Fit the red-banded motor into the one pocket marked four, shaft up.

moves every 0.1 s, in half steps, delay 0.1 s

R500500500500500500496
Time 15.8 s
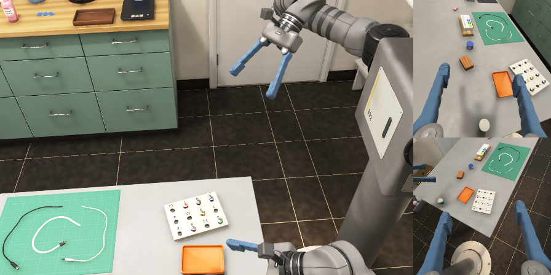C544 R528657461444568452436502577124e569651566 L505700351421557524529500596124e622693293

R495504496
R490512492502502499483
R473530482502506496500
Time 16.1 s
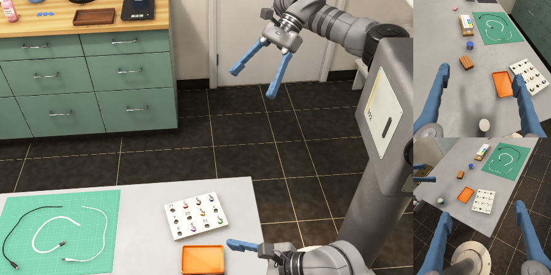C544 R528657461444568452436502577124e568651565 L506700351421557524529500596124e622693293

R458550471504510492466
R437570459506514491500
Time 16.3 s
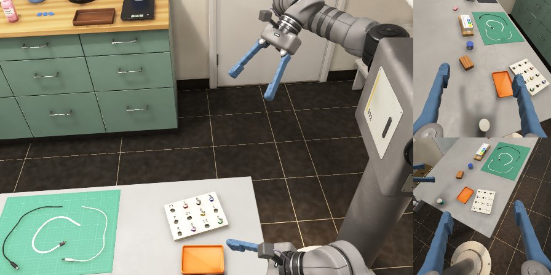C544 R526659459444569454438502578098e566652563 L506700351421557524529500596124e622693293

R423586449508516490483
R415598442508518490500
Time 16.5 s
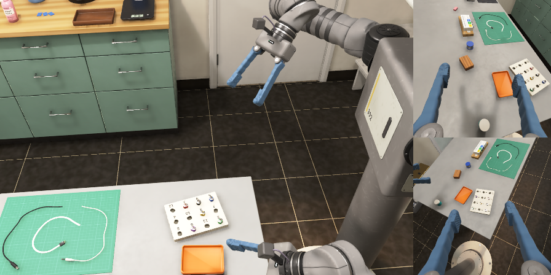C544 R519666455445572458441503581075e561653559 L506700351421557524529500596124e622693293

R412606440508520490484
R413610442508520490500
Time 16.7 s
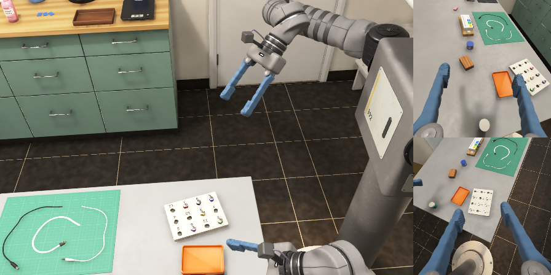C544 R514672452445574461444503583068e556655553 L506700351421557524529500596124e622693293

R415614442508518490487
R418618445508518490500
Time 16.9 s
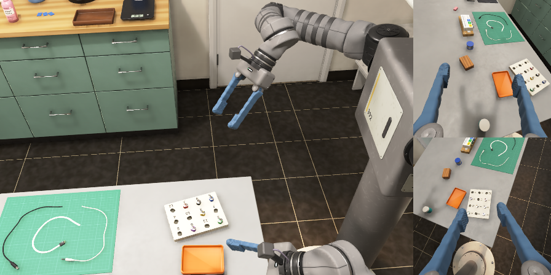C544 R507681447446576465449503586054e552658547 L505700351421557524529500596124e622693293

R421622446508518490490e458534422
R424626448508518490500e462524424
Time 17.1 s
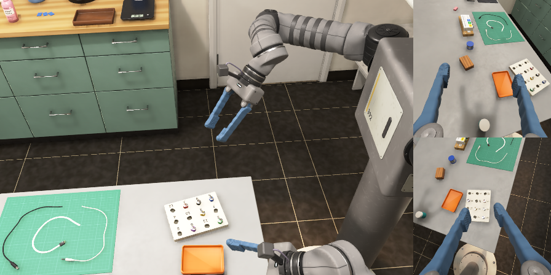C544 R501689443447579469453503588042e548662541 L505700351421557524529500596124e622693293

R427628451508516490492e464512428
R432630455506516491500e468506430
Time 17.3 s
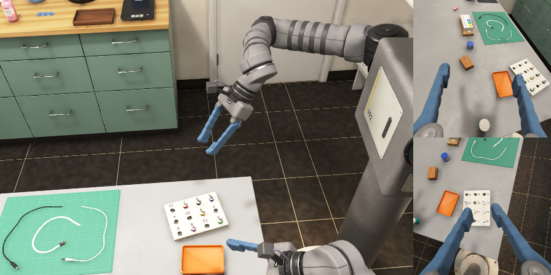C544 R494702438448582474458502591030e545663535 L506700351421557524529500596124e622693293

R437632459506516491495e472514429
R444634461504514492500e476518431
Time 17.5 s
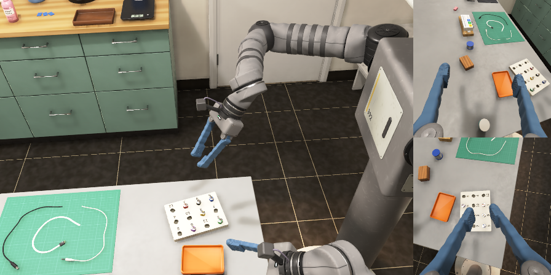C544 R490709435449583477461501592026e543663529 L505700351421557524529500596124e622693293

R450636467504512492500e481530431
R457628474504510495500e486536439
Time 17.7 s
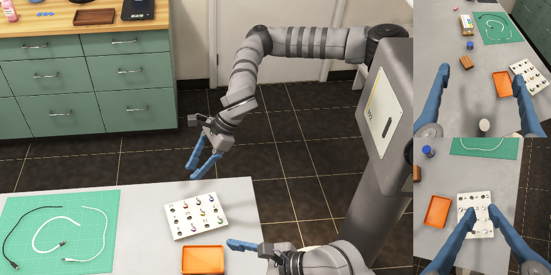C544 R484722431451585481465501594025e541665524 L505700351421557524529500596124e622693293

R465614478502508496500e489530446
R477590484503506498500e493520459
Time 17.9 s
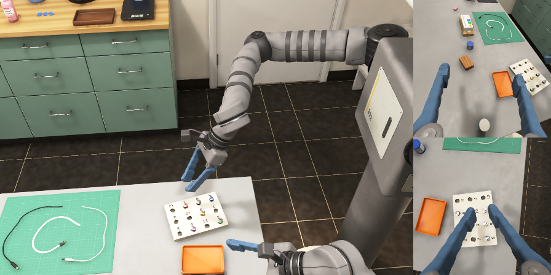C544 R481732430452586483468500595025e540668519 L505700351421557524529500596124e622693293

R483564490502506499500e495514469
R491540494
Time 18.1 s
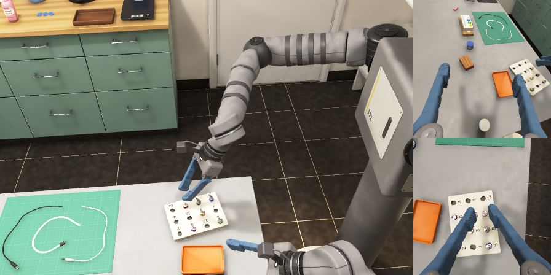C544 R480737429452586484469500595025e540669516 L505700351421557524529500596124e622693293

hold
hold
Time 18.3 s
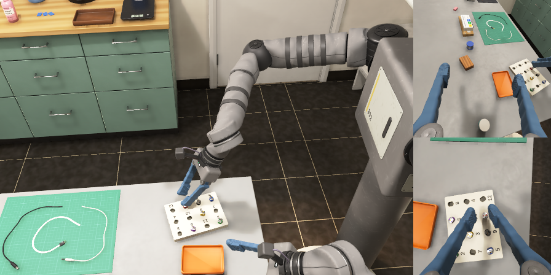C544 R479740428452586485470500595025e540670515 L506700351421557524529500596124e622693293

hold
hold
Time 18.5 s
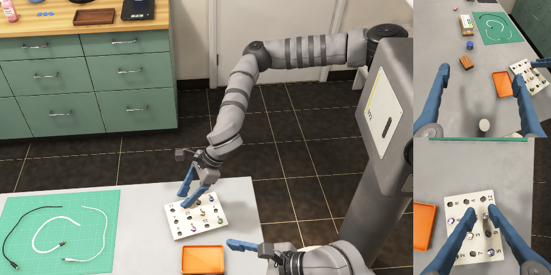C544 R479740428452586485470500595025e540670515 L506700351421557524529500596124e622693293

R498502501
R498510501
R498518504
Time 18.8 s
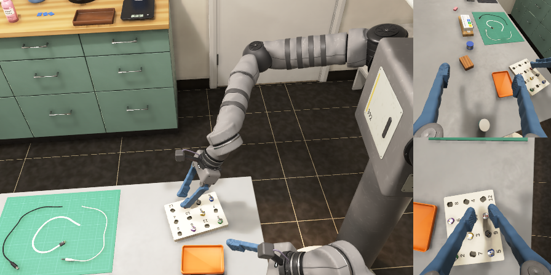C544 R479741428452586485470500595025e540670515 L506700351421557524529500596124e622693293

R496526505
R496530505
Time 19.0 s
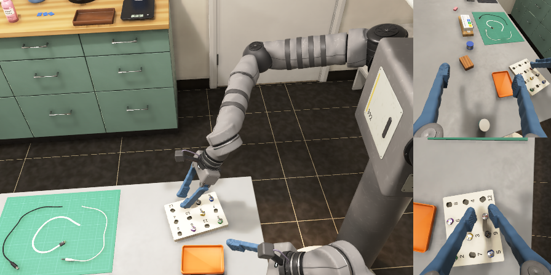C544 R479742429452586485470500595025e540671515 L506700351421557524529500596124e622693293

R498530504
R500528503
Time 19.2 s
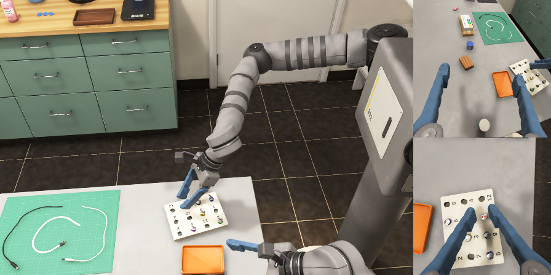C544 R479745429452586485470500595025e540673515 L506700351421557524530500596124e622693293

R500522500
R500516500
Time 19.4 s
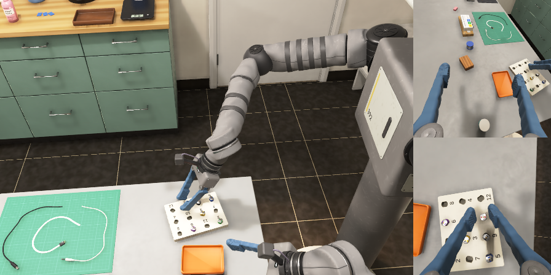C544 R479747429452586485470500595025e540674515 L506700351421557524530500596124e622693293

hold
R500504500
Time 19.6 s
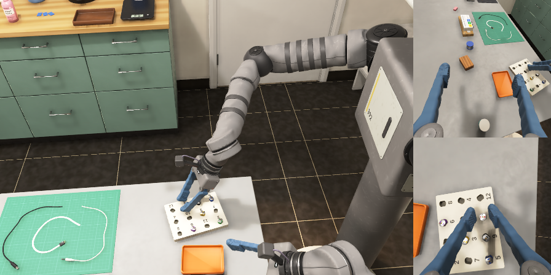C544 R479748429452586485470500595025e541675515 L506700351421557524529500596124e622693293

hold
R500500500500500500475
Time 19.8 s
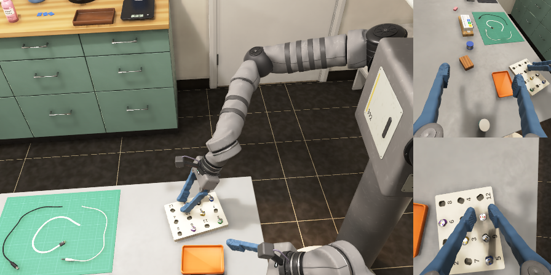C544 R479748429452586485470500595025e541675515 L506700351421557524530500596124e622693293

R500500500
hold
hold
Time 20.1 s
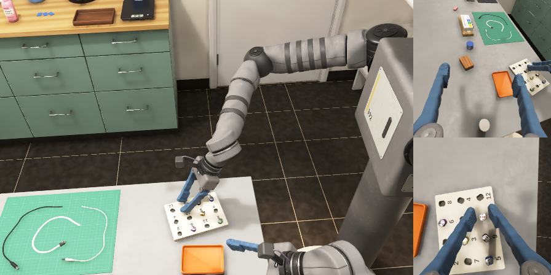C544 R479748429452586485470500595024e541675515 L506700351421557524530500596124e622693293

hold
hold
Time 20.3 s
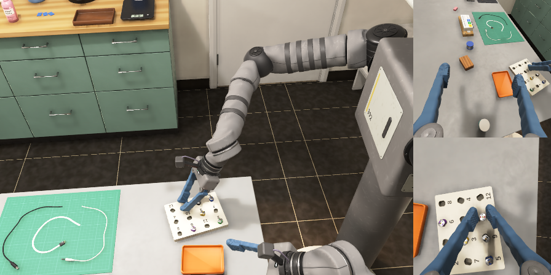C544 R479748429452586485470500595010e541675515 L506700351421557524530500596124e622693293

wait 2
R500494500
R500488500
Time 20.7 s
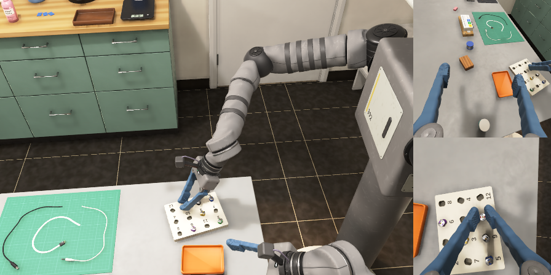C544 R479748429452586485470500595010e541675515 L506700351421557524530500596124e622693293

R500476500500498500500
R499468498500496500500
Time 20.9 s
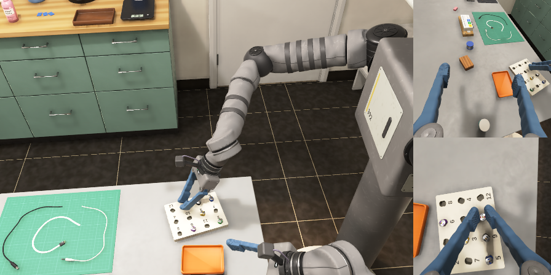C544 R479747429452586485470500595010e540674515 L506700351421557524530500596124e622693293

R497468492500484500500
R494472485500470500500
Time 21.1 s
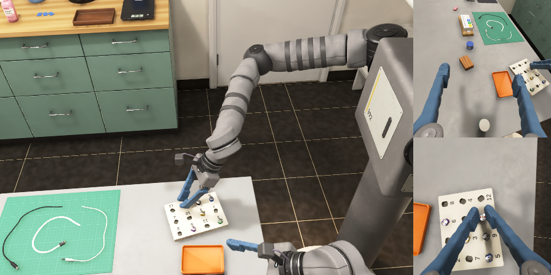C544 R479744429452586484468500595010e540672516 L506700351421557524530500596124e622693293

R491482480500458500500
R490488475500452500500
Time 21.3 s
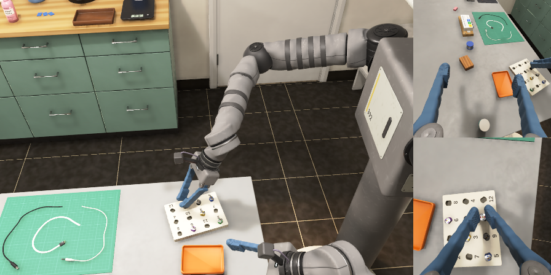C544 R478742427455586478456499590010e540671516 L506700351421557524530500596124e622693293

R490496475500450500500
R490498472499450498500
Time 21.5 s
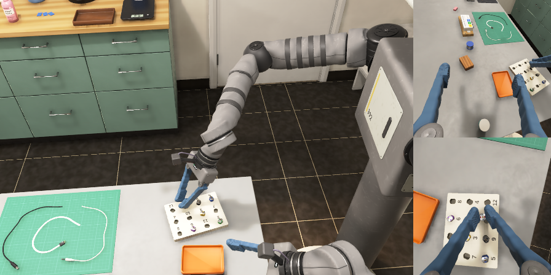C544 R477742425458587473444499583010e540671517 L506700351421557524529500596124e622693293

R490498475497450500500
R490498472497448500500
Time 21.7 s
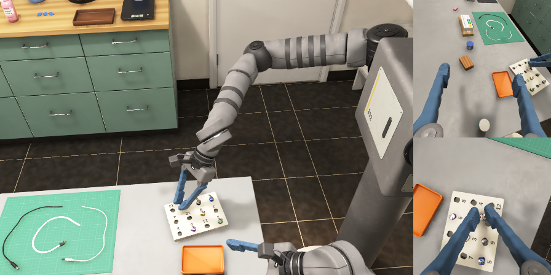C544 R476742423462587469436500577010e540671517 L506700351421557524529500596124e622693293

R492500474498448501500
R492500474498448501500
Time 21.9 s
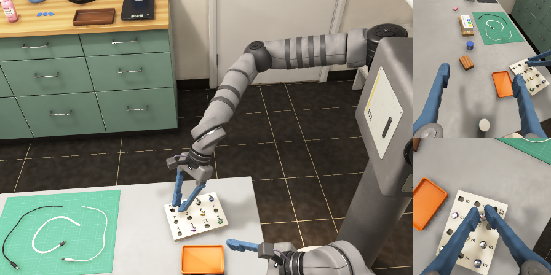C544 R476742421468587462424500565010e540671516 L506700351421557524529500596124e622693293

R492500474498450501500
R491500477500450500500
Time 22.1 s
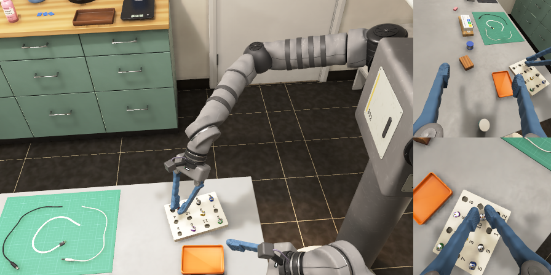C544 R475742419473587458416500554010e540671515 L506700351421557524529500596124e622693293

R491500477500450500500
R491500477500450500500
